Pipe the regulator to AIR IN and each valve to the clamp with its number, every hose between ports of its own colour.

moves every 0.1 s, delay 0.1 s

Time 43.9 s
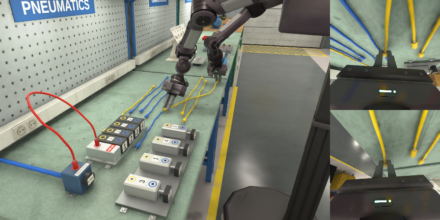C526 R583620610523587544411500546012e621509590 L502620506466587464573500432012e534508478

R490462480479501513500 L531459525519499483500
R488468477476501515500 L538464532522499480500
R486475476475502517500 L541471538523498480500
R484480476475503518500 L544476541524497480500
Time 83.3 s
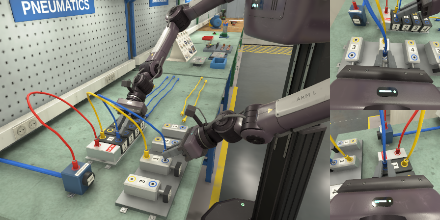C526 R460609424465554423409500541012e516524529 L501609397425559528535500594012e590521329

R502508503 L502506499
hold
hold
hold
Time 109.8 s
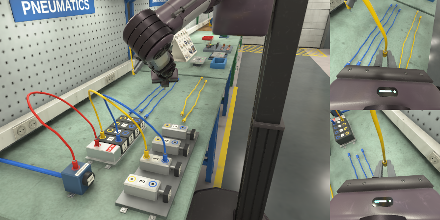C526 R457593556450563441425503566012e558510603 L499594512498562578600495506012e495521387

B486493538
B483491549
B480490558
B477489565
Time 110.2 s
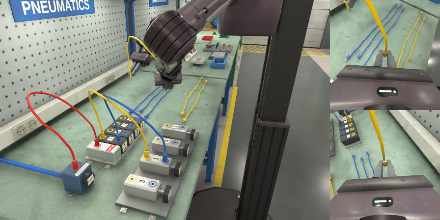C526 R455593541458563435417503556012e548509600 L503594503488562577598495519012e516521377

B475487570
B475487573
B475487574
B475487572
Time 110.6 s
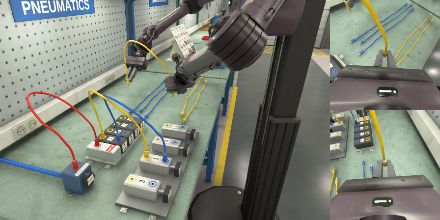C526 R456593515473563427407503537012e533510593 L511594488472562573592495540012e552521368

R501499500 B477488567
B479489560
B482491551
B486493542
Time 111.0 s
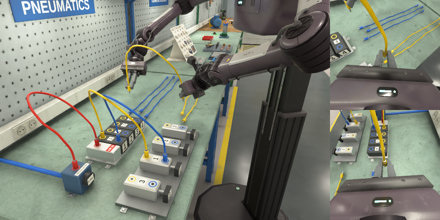C526 R462593492488563423402502518012e522510584 L521594477458562566582495557012e583521367

B490495530
B494497517
hold
hold
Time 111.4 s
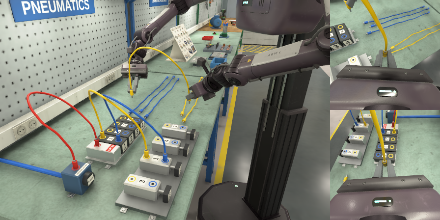C526 R465593483494563423401503510012e519510581 L525594473453562562577495564012e593521368

B500500500
hold
hold
hold
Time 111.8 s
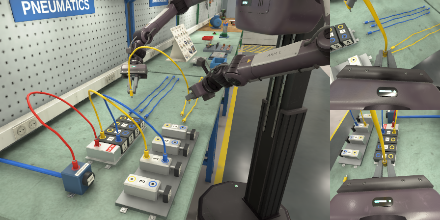C526 R464593483494563423401503510012e519510581 L525594473453562562577495563012e593521368

hold
hold
R498500493501502502500 L499498489498496500500
R495501485501505504500 L498497476495491501500
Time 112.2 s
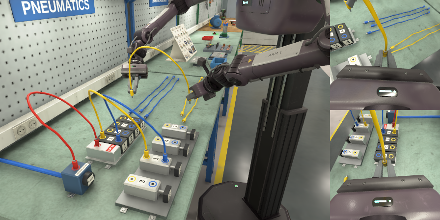C526 R464593483493563423401502510012e519510581 L525594472452563562577495564012e594521368

R488502468501512505500 L495496460493487502500
R482503452500520504500 L491498449494484504500
R482507444497522501500 L482507451501484506500
R486512447495520499500 L477516460508486508500
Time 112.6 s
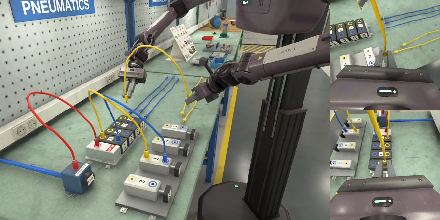C526 R458595467474562426405497531012e516518571 L521593454439565545562504579012e603517364

R492515465496512499500 L482519475508491506500
R498515485498505500500 L491518490504495503500
R500510498 L497511500
L501503502
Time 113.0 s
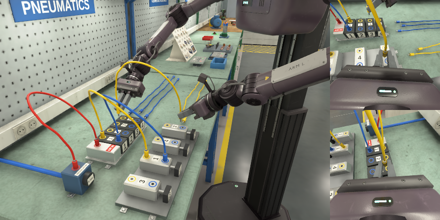C526 R455602454464560428411500545012e516525562 L514602444429556543551500586012e604521366

hold
hold
hold
hold
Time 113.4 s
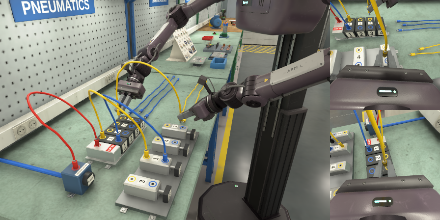C526 R455602454464559428411500545012e516525562 L514602445429556542551500586012e604521366

R500499500 L500499501
L499499501
R500499501
hold
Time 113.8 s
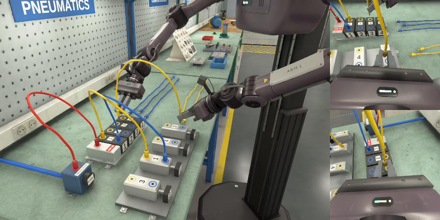C526 R455602454464559428411500545012e516525561 L514602445429556542551500586012e604521366

hold
hold
R499500496 L498500503
R497501492 L493501506501500500500
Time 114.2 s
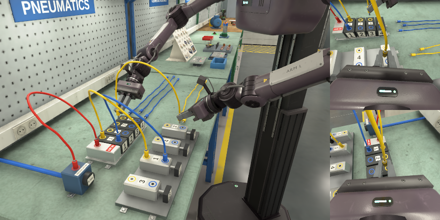C526 R455602454464559428411500545012e516525561 L514602445429556542551500586012e603521366

R494502486 L487502509
R490503481 L482503512
R489505479 L481506514
R491507481 L483508513
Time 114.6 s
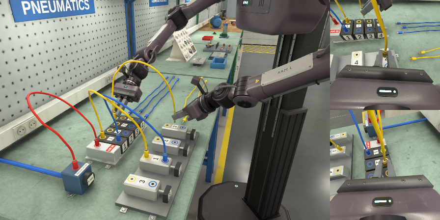C526 R451604447464559428411500545012e514527551 L507603449429556543551499586012e597526370

R495508488 L489508509
R499508495 L496508504
R501507499 L500508502
R502507501501500500500 L502508501
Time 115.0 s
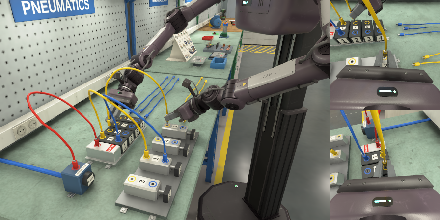C526 R448608442464559428411500545012e514529545 L502608452429556543551500586012e594529373

R502508502 L502508500e494501503
R501508503502501499500 L503509498499500499500e494500502
Le497501501
R502506502
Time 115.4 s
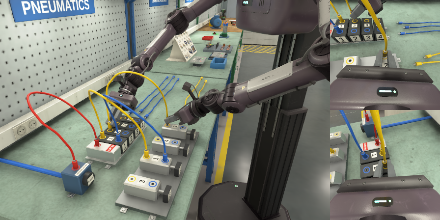C526 R449609442463560429411500546012e514529543 L502610452428555543551500586012e593529374

hold
hold
R502510502 L503508498498500497500
R502513503502500499500 L503512498
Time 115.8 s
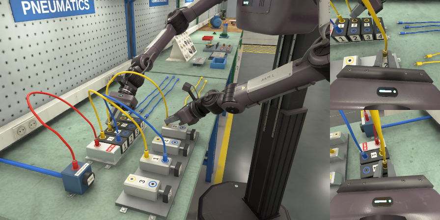C526 R448610442463560429411500546012e514529543 L502610452429556543551500586012e592529374

R502516504504500498500 L504515497497500497500
R502518505 L505518495497500496500
R503523506505501498500 L505521494496499494500
R503526507506501497500 L506522494
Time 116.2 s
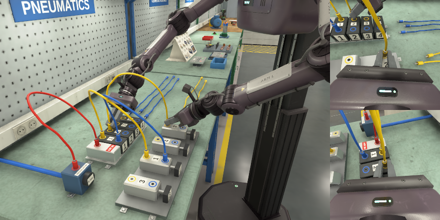C526 R449611442462559429411499546012e515530541 L502611452428556542551500586012e592530375

R503527507 L506523493
hold
L506523494495500493500
hold
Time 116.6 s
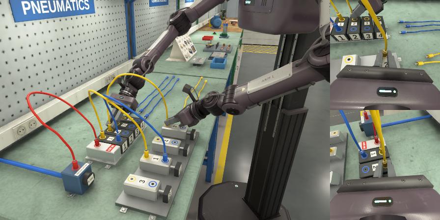C526 R449612442462560429411499546012e515531540 L502611452428555542550500586012e592530375

hold
hold
R502514505504500498500 L505515496497500496500
R502507503502500499500 L503507498499500498500
R501501501500500500500 L502502500500500499500
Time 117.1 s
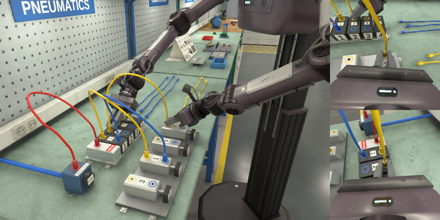C526 R449612442463560429411499546012e515530542 L502612452428555542550500586012e592530374

R501497500499500501500 L501498501500500501500
L501497501
R501496499
hold
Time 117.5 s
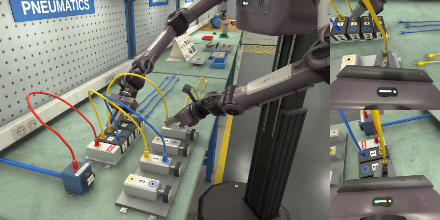C526 R449612442463560429411499546012e515530543 L502612452428555542551500586012e593530374

hold
R502498501500500500500 L502499501500500500500
hold
hold
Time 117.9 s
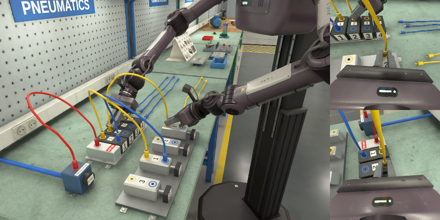C526 R449612442463560429411499546012e515530543 L502612452428556542550500586012e593530374

hold
R502498501499500500510 L502499501500500501510
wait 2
R502498501500500501500
hold
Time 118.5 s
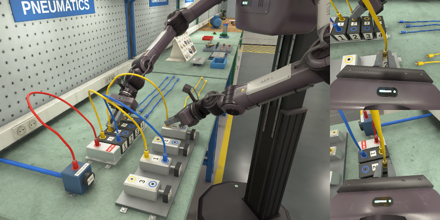C526 R449612442463560429411499546013e515530543 L502611452428555542550500586014e593530374

hold
R502499503 L503499498
R505495507 L508495495
R509489517501499499500 L516489491499501498500
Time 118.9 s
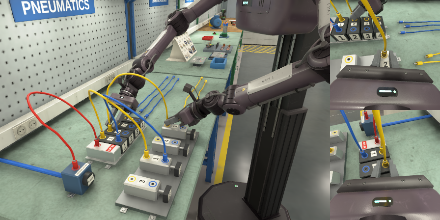C526 R449611443462560429411499546022e515530545 L503611452428555542550500586022e594529373

R514482530504498498500 L528482486497503496500
R518476541508497498500 L536477483494505494500
R522478550514494496500 L540476484489509489500
R523481557519490494500 L539479488486512485500
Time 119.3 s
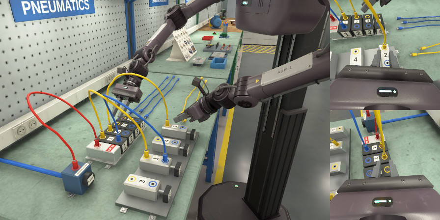C526 R455603457467567434410497543022e514520564 L516603445435563542556502583022e603517364

R522485560522488493500 L533483491484515483500
R521489562524486493500 L526488495484516481500
R522492563524483493500 L518492498485516481500
R522493562523482493500 L509496502487516482500
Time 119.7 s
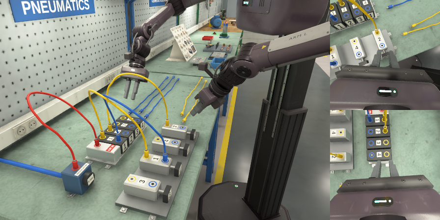C526 R464597483484588455403494523022e513506574 L529596442463586536573502568022e597508362

R522496558521483494500 L498501507488515484500
R519499550517485495500 L492504510491512487500
R515501535512489496500 L491504509494508491500
R510501520508493498500 L493503506496504495500
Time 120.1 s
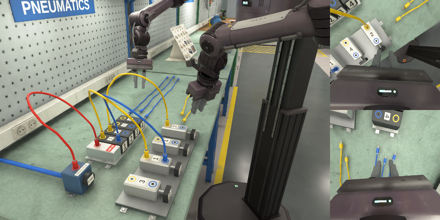C526 R472596507499598479400498498022e513500578 L528596445490596528585494552022e577509370

R505500508504496499500 L497501503498502498500
R503499502
hold
hold
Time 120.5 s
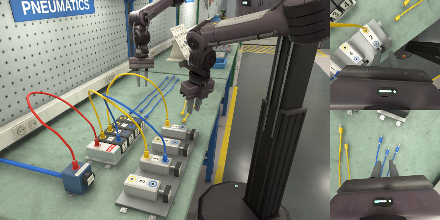C526 R474596510501599484400500493022e513500578 L526597447494597525586493550022e574509372

hold
hold
B500499495
B499497484
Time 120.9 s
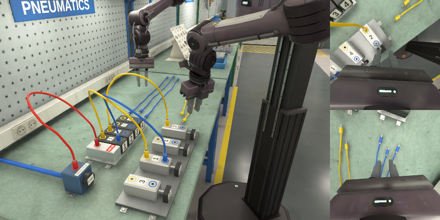C526 R474596511501599484400500494022e514500578 L526597447494597525587493550022e573509372

B497494471
B496492459
B496490449
B495488440
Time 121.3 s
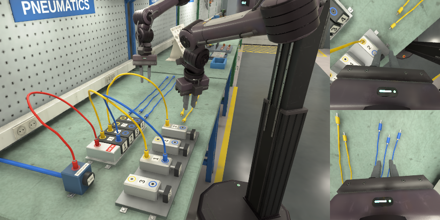C526 R478596530499599484400500506022e525500593 L522597461497596526592493539022e560509381

B494486433
B493486429
B493486426
B493486426
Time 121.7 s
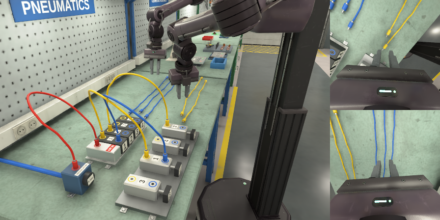C526 R490596565496599485404500527022e550500615 L519597488503597526598492518022e538509401

B494486428
B494487433
B495488440
B495489449
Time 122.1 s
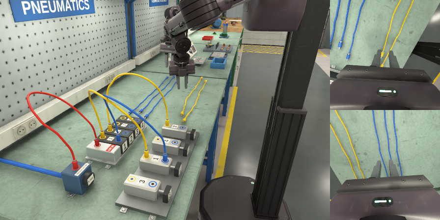C526 R509596595492599486411500547022e578500632 L521597514508597525600493497022e522509425

B496492459
B498494470
B499497483
hold
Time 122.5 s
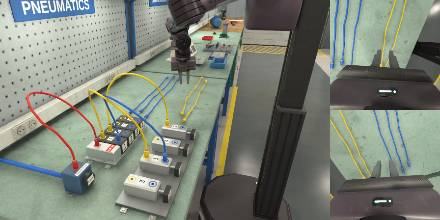C526 R520596608491599486416500555022e592500637 L524597525510597524599493488022e516509437

hold
hold
hold
hold
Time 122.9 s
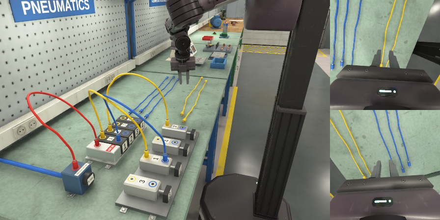C526 R520596607491599487416500555022e592500637 L524597524510596524599493488022e516509437

hold
hold
hold
hold
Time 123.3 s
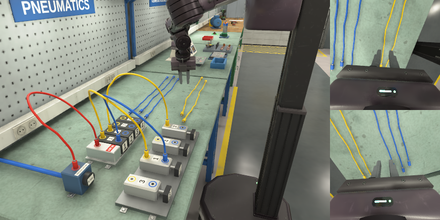C526 R520596608491599487416500555022e592500637 L524597525510597524599493488022e516509437

R501499502502499499500 L494500494496501501500
R502499506504498498500 L485501488492503502500
R502500512507496497500 L472503480486505504500
R502503517512494495500 L461506471480507506500e487481534
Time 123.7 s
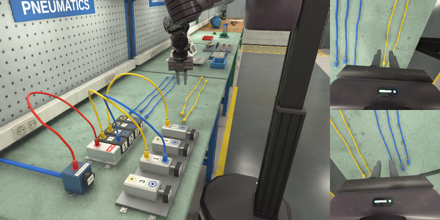C526 R521596610494600492415499552022e590499636 L517598520508599512599494484022e514506441

R502508520519492494500 L454509465476509508500e486473542
R503512520524490493500 L451512463475510509500e489472550
R502513517526489492500 L452511464475508510500e495481551
R501512513527489490500e452501467 L455508467476506510500e501496549
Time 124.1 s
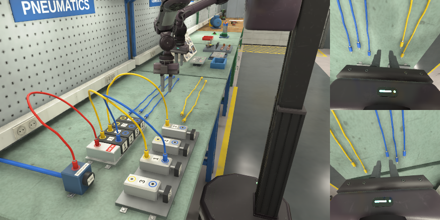C526 R521601620503597525408494538022e578500630 L496603504495597474596498473022e509496461

R500511510525491488500e447499458 L460508471477504509500
R498510509521492488500e454506455 L465508475479502509500
R498511505515494491500 L476509482485501507500
R500511502509497495500 L487510490491501504500
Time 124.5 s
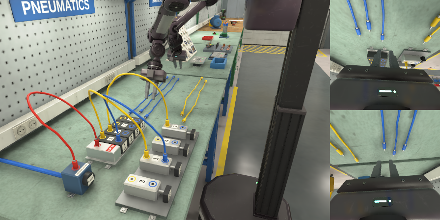C526 R520607624513583554403499525022e560502613 L480607494483583448595500470022e512501478

R503507501 L496507495495501502500
L501502498
R502500500500500500500 L502500499500500500500
hold
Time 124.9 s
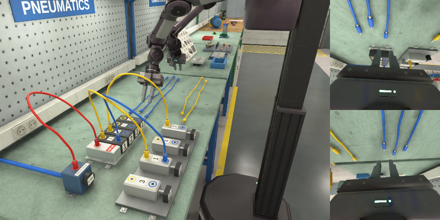C526 R520609624514581557403500524022e559504611 L479609493482581444595500469022e514504482

L501500499
hold
hold
R502499499 L502499498
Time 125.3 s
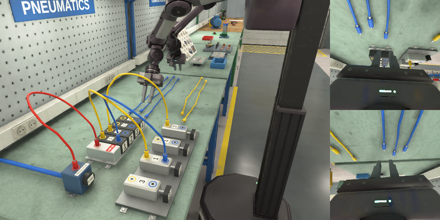C526 R520609624514581557403500524022e559504611 L479609493482581444595500469022e514504482

R503499499 L503498498
hold
hold
hold
R501506501500502500500 L500507499
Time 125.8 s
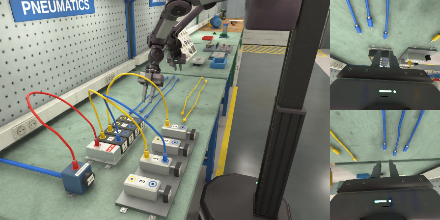C526 R520609624514581557403500524022e559504611 L479609493482581444595500469022e514504481

R501515502500504500500 L500516499500499500500
R501523502500504500500 L500525500
R501528501500503500500 L500529500
R501525500 L501526499
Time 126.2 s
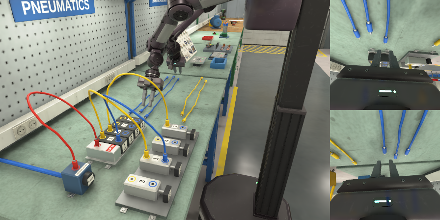C526 R520617625517581556404500529022e558511605 L478617493483581444595500470022e518512486

R501518500 L502519499
R502513499501500501500 L502514499
R502511499 L502510499e511516506
L501505498
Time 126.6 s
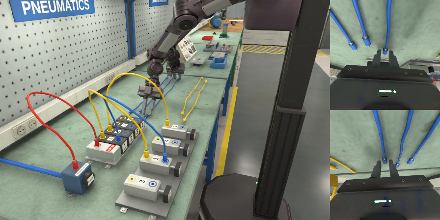C526 R520626625518581556405500530022e558517601 L479626493482581444595500470022e522519489

R500500499
hold
R501500499500500500478 L501501498500500500478
hold
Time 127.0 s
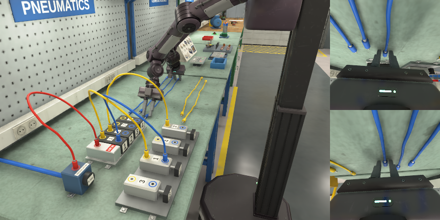C526 R520626625518581557405500530022e558517600 L479626493482581444595500470022e523520489

hold
hold
hold
hold
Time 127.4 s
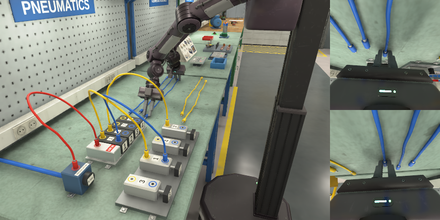C526 R521626625518581557405500530012e558517600 L479626493482581444595500470012e523520490

hold
hold
R499492497497500501500 L502493499503500499500
R498482494493500502500 L503484503507500498500
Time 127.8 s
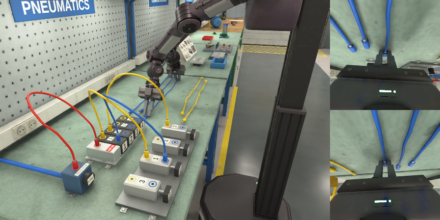C526 R520625625517582555405500530012e558516602 L479626493483582445595500470012e521518488

R497470489487500504500 L506471511513500496500e473469464
R497463483482500506500 L511462519518500494500e475465454
R496463478477501509500 L515461528523500493500
R494467474472501510500 L518466535526500492500
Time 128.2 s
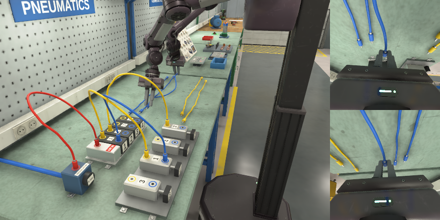C526 R518611618509594532405499530012e566502620 L482612502489594468595501469012e511503468

R491473472470501511500 L521472539528500492500
R489479471470501511500 L523478542528499492500e501498460
R487483470471502512500 L526482544528499493500e505508464
R486485469471503512500 L529485545529499493500
